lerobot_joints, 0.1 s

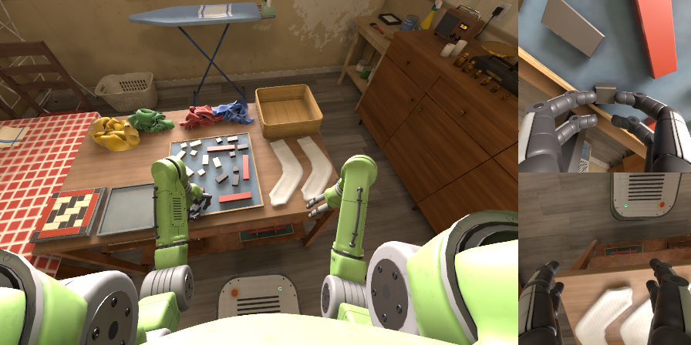R joints 18 -39 64 89 65 -153 -43, 359 -285 71, 0 0 -100, 0 100 0, 126, tips 18 -74 147, 18 74 147, -18 74 147, -18 -74 147. L joints 6 -21 52 77 125 149 -106, 414 208 20, -9 -11 -99, 75 -66 0, 22, tips 18 19 131, 18 -18 131, -18 -17 130, -18 17 130. Torso joints 689. Base. Camera 102 -5 743, 55 -4 -84, -8 -100 0
{"right_j1.pos": 17.5, "right_j2.pos": -38.7, "right_j3.pos": 64.1, "right_j4.pos": 89.4, "right_j5.pos": 64.6, "right_j6.pos": -153.3, "right_j7.pos": -42.9, "right_grip.pos": 100, "right_thumb_x.pos": 18.4, "right_thumb_y.pos": -73.8, "right_thumb_z.pos": 146.7, "right_index_x.pos": 18.4, "right_index_y.pos": 73.7, "right_index_z.pos": 146.7, "right_middle_x.pos": -18.4, "right_middle_y.pos": 73.7, "right_middle_z.pos": 146.7, "right_ring_x.pos": -18.4, "right_ring_y.pos": -73.7, "right_ring_z.pos": 146.7, "left_j1.pos": 6.0, "left_j2.pos": -21.4, "left_j3.pos": 51.8, "left_j4.pos": 76.9, "left_j5.pos": 125.4, "left_j6.pos": 148.5, "left_j7.pos": -105.6, "left_grip.pos": 17, "left_thumb_x.pos": 18.4, "left_thumb_y.pos": 19.2, "left_thumb_z.pos": 130.7, "left_index_x.pos": 18.4, "left_index_y.pos": -18.3, "left_index_z.pos": 130.8, "left_middle_x.pos": -18.4, "left_middle_y.pos": -17.2, "left_middle_z.pos": 130.4, "left_ring_x.pos": -18.4, "left_ring_y.pos": 17.2, "left_ring_z.pos": 130.4, "t1.pos": 689.4, "forward.pos": 0.0, "left.pos": 0.0, "turn_left.pos": 0.0}

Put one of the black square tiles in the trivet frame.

{"right_j1.pos": 17.5, "right_j2.pos": -38.6, "right_j3.pos": 64.1, "right_j4.pos": 89.4, "right_j5.pos": 64.6, "right_j6.pos": -153.3, "right_j7.pos": -42.9, "right_grip.pos": 100, "right_thumb_x.pos": 18.4, "right_thumb_y.pos": -73.8, "right_thumb_z.pos": 146.7, "right_index_x.pos": 18.4, "right_index_y.pos": 73.6, "right_index_z.pos": 146.7, "right_middle_x.pos": -18.4, "right_middle_y.pos": 73.6, "right_middle_z.pos": 146.7, "right_ring_x.pos": -18.4, "right_ring_y.pos": -73.6, "right_ring_z.pos": 146.7, "left_j1.pos": 6.0, "left_j2.pos": -21.3, "left_j3.pos": 51.8, "left_j4.pos": 76.9, "left_j5.pos": 125.4, "left_j6.pos": 148.5, "left_j7.pos": -105.6, "left_grip.pos": 20, "left_thumb_x.pos": 18.4, "left_thumb_y.pos": 21.4, "left_thumb_z.pos": 130.6, "left_index_x.pos": 18.4, "left_index_y.pos": -19.9, "left_index_z.pos": 130.5, "left_middle_x.pos": -18.4, "left_middle_y.pos": -12.2, "left_middle_z.pos": 130.4, "left_ring_x.pos": -18.4, "left_ring_y.pos": 12.2, "left_ring_z.pos": 130.4, "t1.pos": 689.4, "forward.pos": -0.2, "left.pos": 0.2, "turn_left.pos": 0.0}
